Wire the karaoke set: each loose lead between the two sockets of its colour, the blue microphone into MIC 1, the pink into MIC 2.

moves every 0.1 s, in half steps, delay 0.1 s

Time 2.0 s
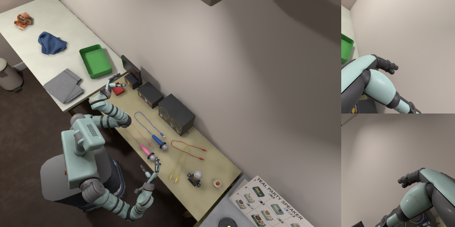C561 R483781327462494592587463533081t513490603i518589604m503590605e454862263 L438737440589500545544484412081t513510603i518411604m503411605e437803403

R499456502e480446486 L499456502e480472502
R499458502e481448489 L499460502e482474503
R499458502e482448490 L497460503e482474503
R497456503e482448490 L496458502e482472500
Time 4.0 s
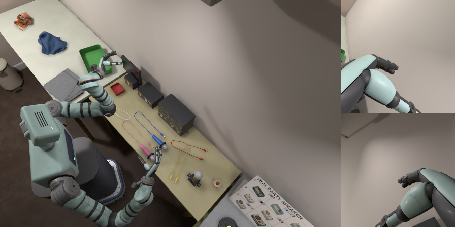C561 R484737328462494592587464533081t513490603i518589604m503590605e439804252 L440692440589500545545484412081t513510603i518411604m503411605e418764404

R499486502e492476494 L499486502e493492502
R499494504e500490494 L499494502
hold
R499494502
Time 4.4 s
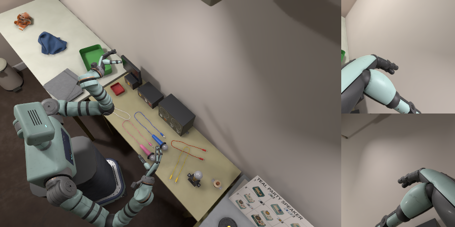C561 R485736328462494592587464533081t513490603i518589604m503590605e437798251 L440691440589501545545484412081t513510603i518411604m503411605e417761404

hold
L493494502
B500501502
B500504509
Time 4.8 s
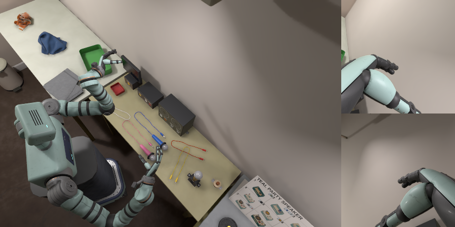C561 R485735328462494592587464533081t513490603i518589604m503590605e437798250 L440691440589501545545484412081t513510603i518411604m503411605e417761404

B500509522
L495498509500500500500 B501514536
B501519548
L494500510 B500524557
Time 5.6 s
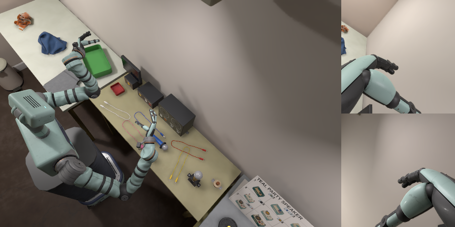C561 R474735382437494578574464557081t513490603i518589604m503590605e450798289 L399691477573501569568484428081t513510603i518411604m503411605e390761433

B500527568
B500524561
B500521551
B500517540
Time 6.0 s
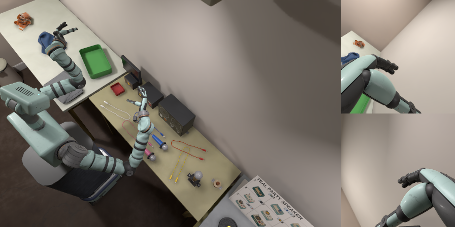C561 R456735419422494562560464572081t513490603i518589604m503590605e452798327 L362691496556501583582484445081t513510603i518411604m503411605e360761452

B500511528
B500505514
hold
hold
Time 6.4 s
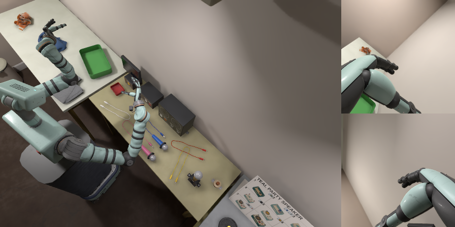C561 R449735427419494558556464575081t513490603i518589604m503590605e451798335 L352691499552501586585484449081t513510603i518411604m503411605e352761455

hold
hold
hold
hold
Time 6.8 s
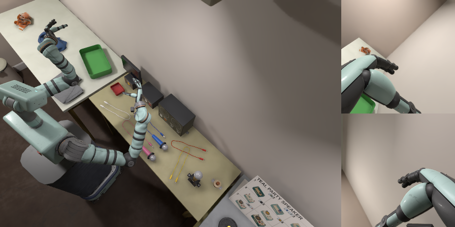C561 R451735426419494558556464575081t513490603i518589604m503590605e452798335 L354691498552501586585485449081t513510603i518411604m503411605e352761455

hold
hold
hold
hold
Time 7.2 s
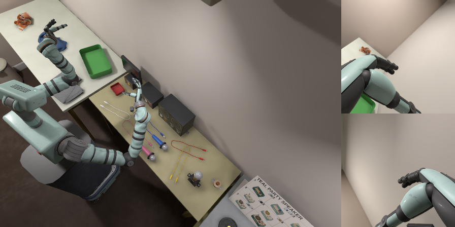C561 R451735426419494558556464575081t513490603i518589604m503590605e452798335 L353691498552501586585485449081t513510603i518411604m503411605e352761455

Rm500499500
Ri498500500m500484499
Ri496500500m500463488
Ri496500500m501452468
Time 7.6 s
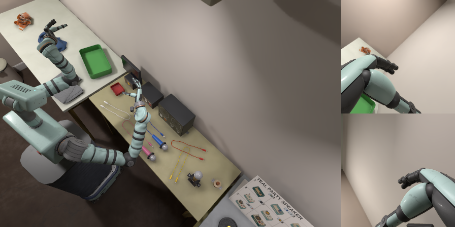C561 R451735426419494558556464575081t513490603i517589604m503581605e452798335 L353691498552501586585485449081t513510603i518411604m503411605e352761455

Ri497500500m502463463
Rm502483472
hold
Rm500498494
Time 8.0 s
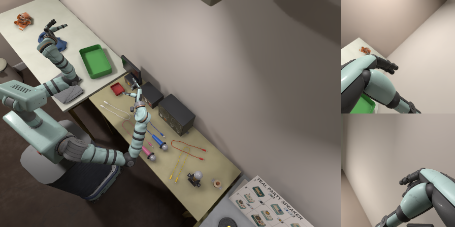C561 R451735426419494558556464575061t513490603i513589604m505537568e452798335 L353691498552501586585485449081t513510603i518411604m503411605e352761455

Rm500500496
hold
R494496500501496508500
R492494504500492521500m500500499e498504506
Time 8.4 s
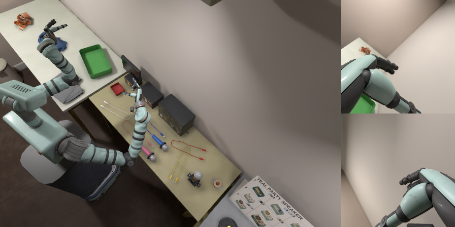C561 R451735426418492557556465575061t513489603i513589604m505537563e451799336 L353691498552501586585485449081t513510603i518411604m503411605e352761455

R491490508497488534500e498504506
R491490511497484547500e494508510
R493490515497478560500e490512512
R495492519495472574500e488514514
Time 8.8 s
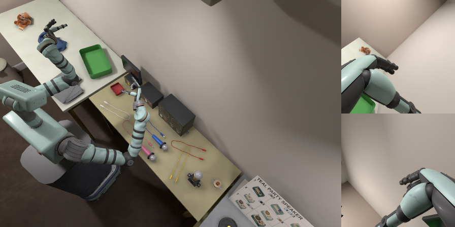C561 R450733428419469549556483581061t513489603i513589604m505537562e451800336 L353691498552501586585485449081t513510603i518411604m503411605e352761455

R500494521493466589500e487518515
R506502526490460599500e485520518
R513512534488456607500e483520520
R516526543486450619500e480522520
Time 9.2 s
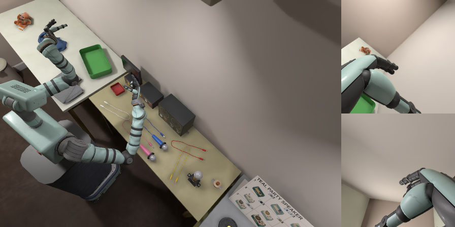C561 R452732433447422533528521594061t513489603i513589604m505537562e448803340 L353691498552501586585485449081t513510603i518411604m503411605e352761455

R520544551484446628500
R515564560483444635500
R506586568481444641500
R492606572478442647500
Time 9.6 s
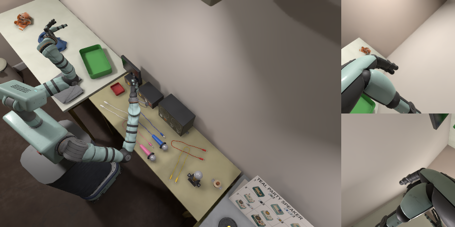C561 R459744446525411538459525588061t513489603i513589604m505537562e442809344 L353691498552501586585485449081t513510603i518411604m503411605e352761455

R472624573479444649500
R453636571476450652500e471520522
R436642564474458651500e478514520
R424642553473466650500e479512522
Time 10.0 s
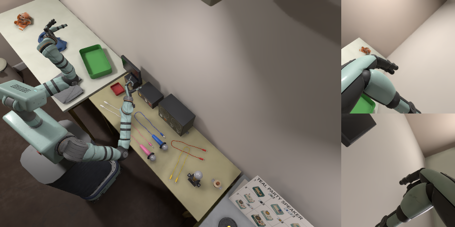C561 R451780465569496572434457562061t513489603i513589604m505537562e434815350 L353691498552501586585485449081t513510603i518411604m503411605e352761455

R415636541470474644500e479510522
R407624529468484638500e481508523
R404612518465492628500e482506521
R401598508463498618500e482504521
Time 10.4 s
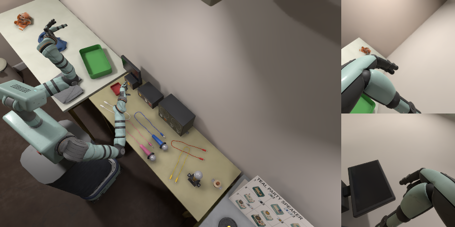C561 R430812472522568570492430570061t513489603i513589604m505537562e428818354 L353691498552501586585485449081t513510603i518411604m503411605e352761455

R402584498462504607500e483502520
R404572492461506596500e485504518
R412558489462508583500e487502518
R424546488465510570500e490502515
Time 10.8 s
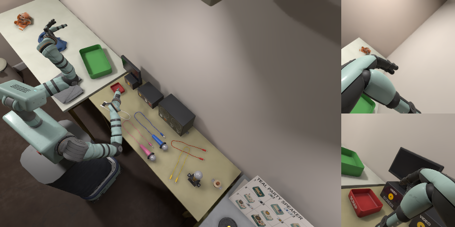C561 R410828471472581551534459585061t513489603i513589604m505537562e425819357 L353691498552501586585485449081t513510603i518411604m503411605e352761455

R436536486468510557500e490500512
R446526486473508545500e491500511
R458516488480506533500e494500508
R471510491486504520500e496500507
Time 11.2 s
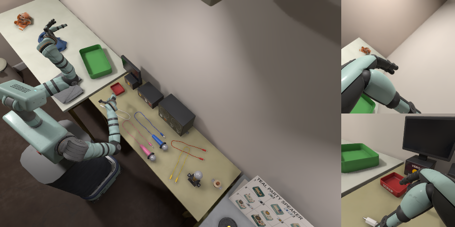C561 R395836468443574536550496587061t513489603i513589604m505537562e422820360 L353691498552501586585485449081t513510603i518411604m503411605e352761455

R487504494491502511500
R497500497
hold
hold
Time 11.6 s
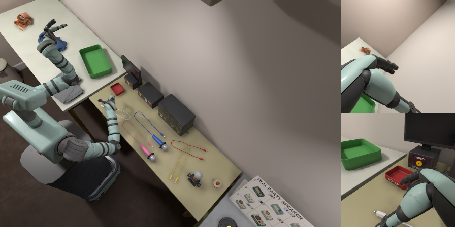C561 R392837467438571532551505586061t513489603i513589604m505537562e421820360 L353691498552501586585485449081t513510603i518411604m503411605e352761455

hold
R498496499
hold
R497494497
R497492497
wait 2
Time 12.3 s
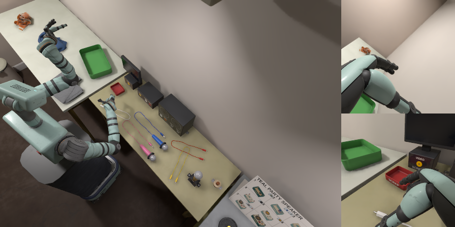C561 R392837467438571533551505586061t513489603i513589604m505537562e421820360 L353691498552501586585485449081t513510603i518411604m503411605e352761455

R498500499
R498510499t500506501i500495501
R497520500t500509500i499490498
R493534502t500511496i500488494
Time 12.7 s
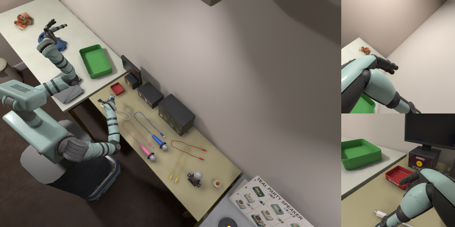C561 R392838467438571533551505586059t513490604i513588604m505537562e421820360 L353691498552501586585485449081t513510603i518411604m503411605e352761455

R492548501t500513489i500486487
R492552501t500512487i500489488
R493548502503500500500t500511490i500490493
R496536502t501511495i501490498
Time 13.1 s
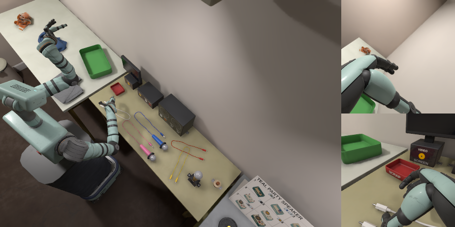C561 R391848467438571532551505586034t513507596i513569594m505537562e418822360 L353691498552501586585485449081t513510603i518411604m503411605e352761455

R494524500t501510498i501495500
R496512499t501505499i501495500
Ri500496500
hold
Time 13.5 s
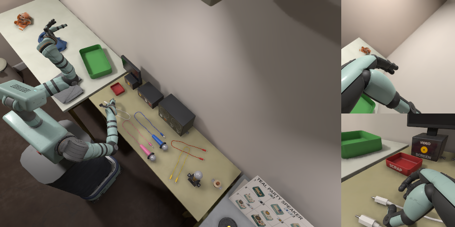C561 R390855468438571533551504586018t514518590i514561592m505537562e416823359 L353691498552501586585485449081t513510603i518411604m503411605e352761455

Rt500501500i500498500
Rt500503500
R497496500t500501500i500501500
R492500506
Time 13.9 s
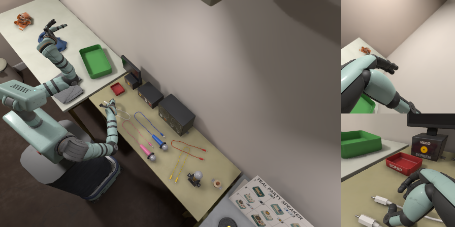C561 R390855468438571533551504586016t514519590i514558592m505537562e416823359 L353691498552501586585485449081t513510603i518411604m503411605e352761455

R484508513
R476514516498502499500
R473520519
R479522516500502500500
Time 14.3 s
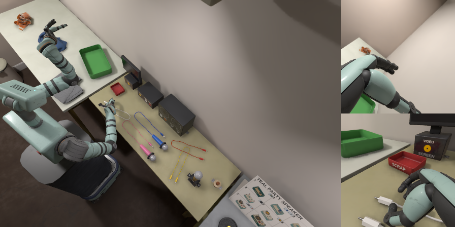C561 R386857471438571533551504586016t514519590i514559592m505537562e412823364 L353691498552501586585485449081t513510603i518411604m503411605e352761455

R484522510
R489516504
R494512500
hold
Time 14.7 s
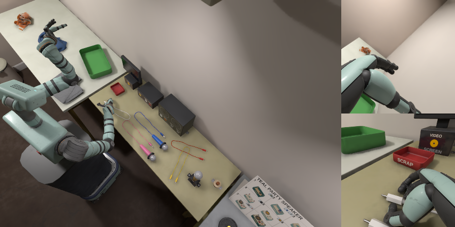C561 R383862473438571534552504585016t514519590i514559592m505537562e409823366 L353691498552501586585485449081t513510603i518411604m503411605e352761455

hold
hold
hold
R498502499
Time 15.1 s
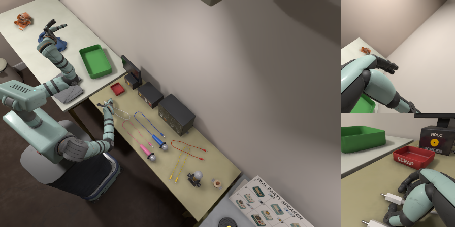C561 R383863474439571534552504585016t514519590i514559591m505537562e409823366 L353691498552501586585485449081t513510603i518411604m503411605e352761455

R498504499t500503500i500498500
Rt500505500i500496500
Ri500496501
Ri500496501
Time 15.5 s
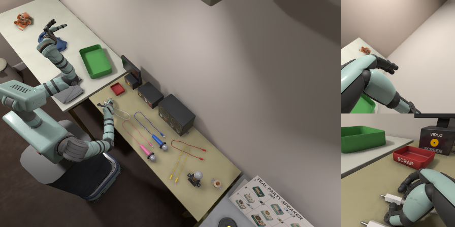C561 R383863474439571534552504585014t514521590i515558591m505537562e409823366 L353691498552501586585485449081t513510603i518411604m503411605e352761455

Rt500498500i500496501
Ri500496501
Ri500496500
Ri500495500
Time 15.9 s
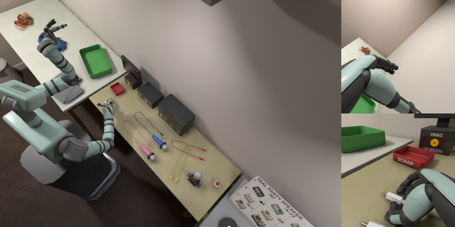C561 R384863474439571534552504585011t514521590i515553591m505537562e409823366 L353691498552501586585485449081t513510603i518411604m503411605e352761455

Rt500499500
Ri500496501
Ri500496501
Ri500496501
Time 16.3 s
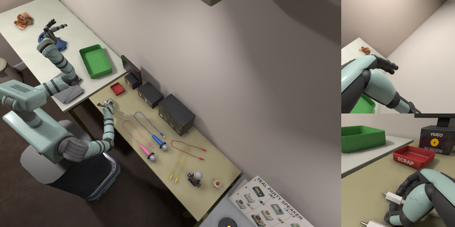C561 R383863474439571534552504585010t514521590i515549591m505537562e409823366 L353691498552501586585485449081t513510603i518411604m503411605e352761455

Ri500496500
Ri501496500
Rt500502500i500499500
Rt500505499i500497499m500500499
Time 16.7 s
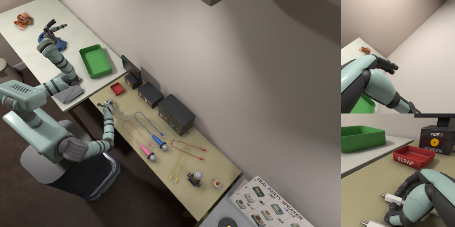C561 R383863474439571534552504585008t514520590i516545591m505537562e409823366 L353691498552501586585485449081t513510603i518411604m503411605e352761455

Rt500508498i501495497m500500497
Rt500508497i501494496
Rt500508497i501492496m500500497
Rm500500497
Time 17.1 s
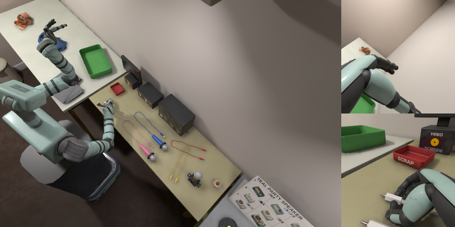C561 R383863474439571534552504585004t515524591i516545591m505537560e409823366 L353691498552501586585485449081t513510603i518411604m503411605e352761455

hold
Ri499491495m500500498
Rm500500498
R497498497t500511494i499488493m500500498
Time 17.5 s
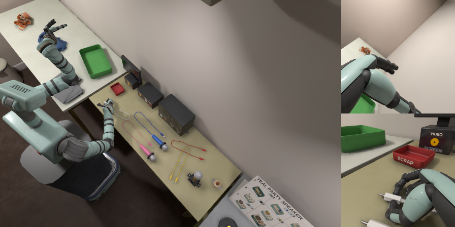C561 R383863473439571534552504585004t516524591i519545592m505538557e409823366 L353691498552501586585485449081t513510603i518411604m503411605e352761455

R498490499t501515492i501484490m500500498
R498478499500502500500t501516492i502484489m500500498
R500462497499508502500t501511494i502488492m500500498
R502452494497516500500t501507496i502492495m500500498e494504492
